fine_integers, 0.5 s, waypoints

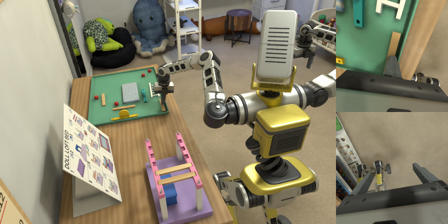R 320 -338 220, 0 0 -100, 0 -100 0, 110. L 524 359 32, 1 13 -99, -4 -99 -13, 0. Base. Camera -750 552 913, 79 -13 -60, -22 -97 -8
32026,-33823,22048,31408,-23,-3,11000,52437,35878,3205,-30124,660,-134,0,0,0,0

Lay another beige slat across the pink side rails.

32029,-33825,22045,31414,-23,5,11000,52468,36807,2647,-30139,664,-87,0,16,3,1
